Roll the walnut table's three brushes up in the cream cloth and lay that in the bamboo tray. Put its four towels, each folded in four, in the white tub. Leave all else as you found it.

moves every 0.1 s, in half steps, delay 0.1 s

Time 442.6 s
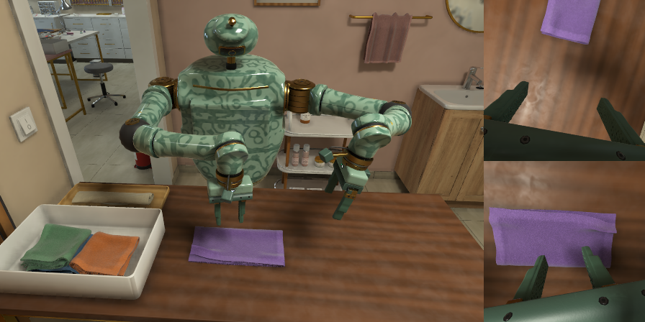C531 R493643412498600497401498487050e430594445 L559630414474596501506500600100e615591471

R522494504504532496500
R513496502504520497500
R505498503
hold
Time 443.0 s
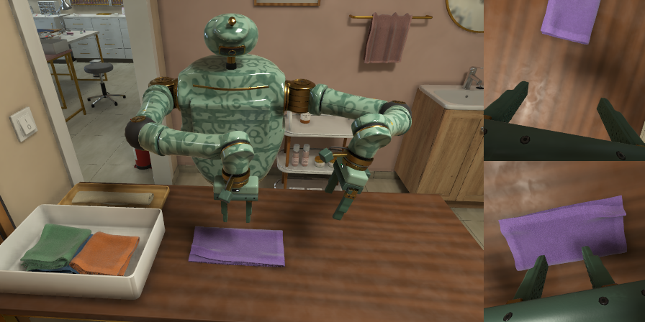C531 R497642413500600500400500505050e432593445 L559630414474596501506500600100e615591471

hold
R498530504
R497562505498502499500
R497576505
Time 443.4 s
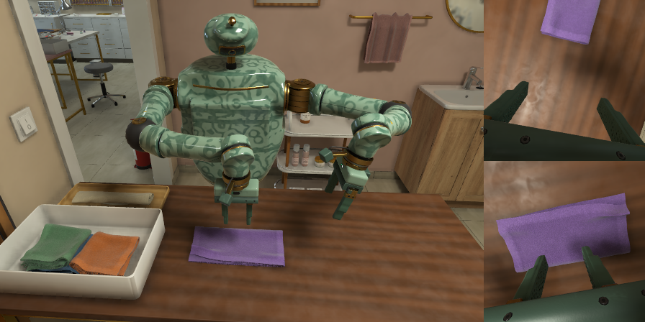C531 R497647413500600500400500505050e432594445 L559630414474596501506500600100e615591471

R499572506500502500500
R499566506
R500556504
R501542503
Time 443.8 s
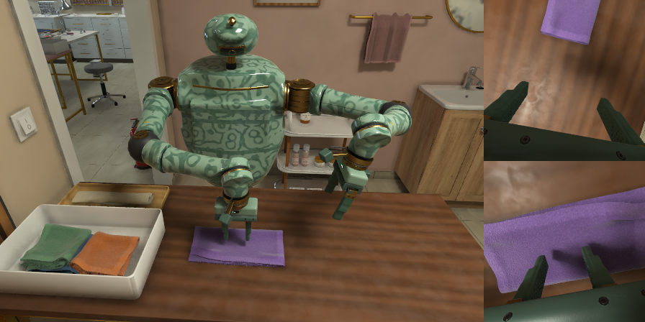C531 R496663414500600500400500507050e432606447 L559630414474596501506500600100e615591471

R500530500
R500514500
R499504502
hold
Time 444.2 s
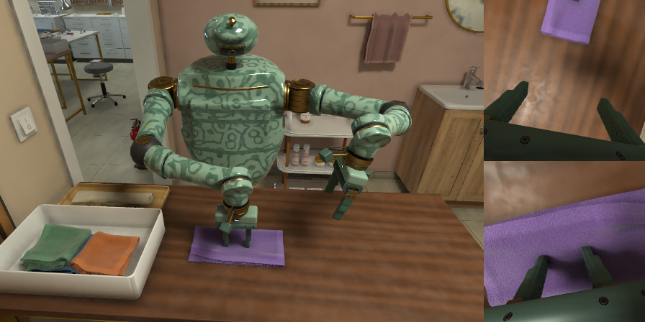C531 R496667414500600500400500507050e432608447 L559630414474596501506500600100e615591471

hold
R500500500500500500493
hold
hold
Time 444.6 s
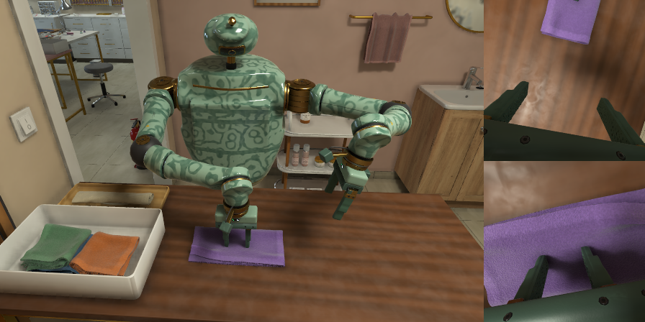C531 R496667414500600500400500507043e432608447 L559630414474596501506500600100e615591471

R499500502500500500497
hold
hold
R500500500500502500493
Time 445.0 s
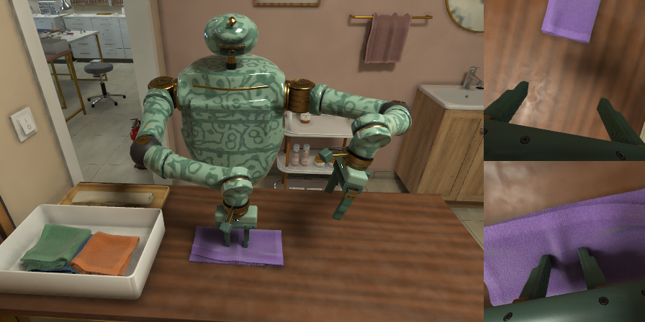C531 R496667414500600500400500507040e432608447 L559630414474596501506500600100e615591471

hold
hold
R500500500500498500493
hold
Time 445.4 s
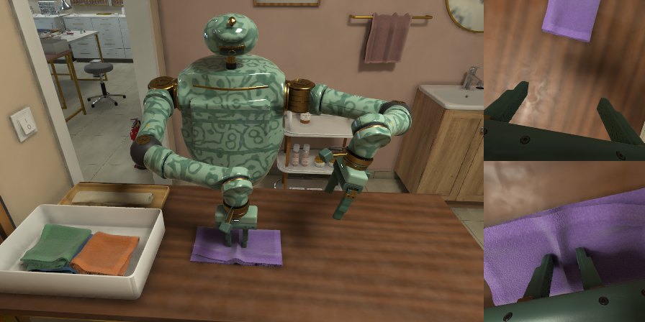C531 R496667414500600500400500507026e432608447 L559630414474596501506500600100e615591471

R499500502500500500497
hold
hold
R500500500500500500493
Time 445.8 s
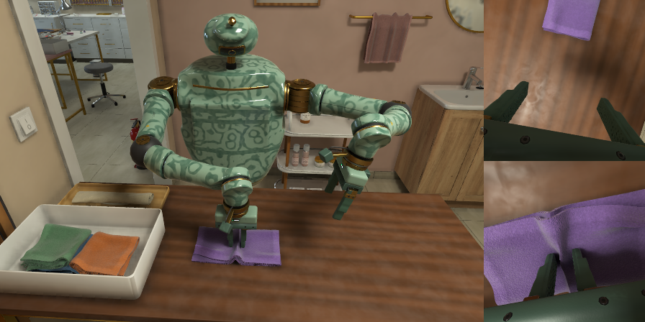C531 R496667414500600500400500507024e432608447 L559630414474596501506500600100e615591471

hold
hold
R500500500500500500493
hold
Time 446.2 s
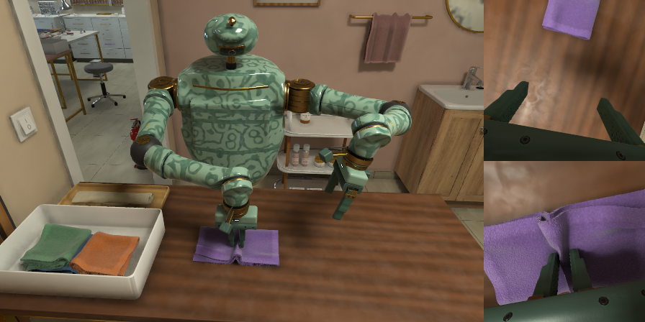C531 R496667414500600500400500507012e432608447 L559630414474596501506500600100e615591471

R499502502500500500497
hold
R499502502500500500497
R500502500500500500496
R500502500500500500492
hold
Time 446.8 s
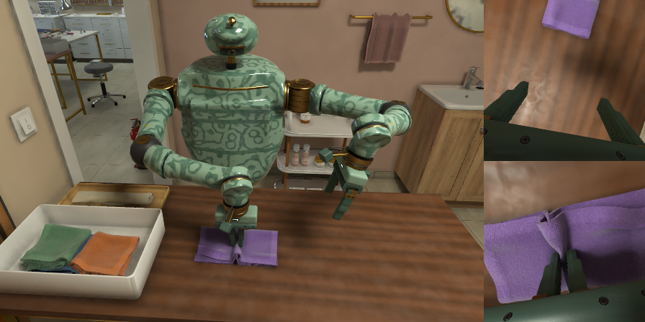C531 R497667414500600500400500507009e432608447 L559630414474596501506500600100e615591471

R499504502500500500497
hold
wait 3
R499486502
R499470502
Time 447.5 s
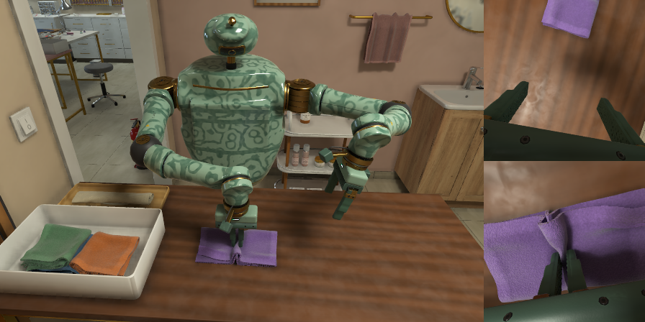C531 R497667414500600500400500507009e432607447 L559630414474596501506500600100e615591471

R500460500
R500454500
R500448500
R498440499
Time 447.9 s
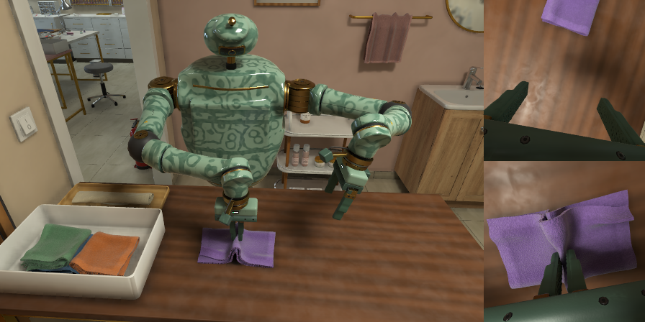C531 R496658414500600500400500507008e431601446 L559630414474596501506500600100e615591471

R498436499e497466496
R497436501
R497438501
R496436500
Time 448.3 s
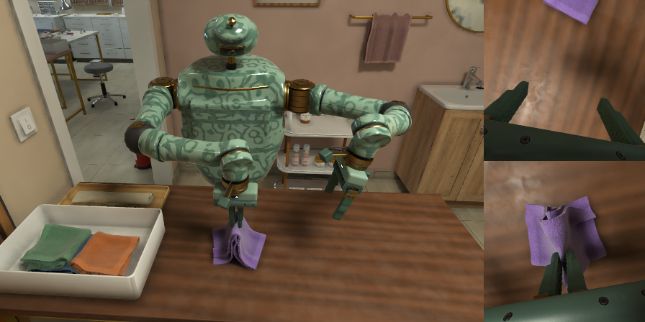C531 R496645414500600500400500507008e431593445 L559630414474596501506500600100e615591471

R479436497
R462434495
R454434493500498500500
R452434494
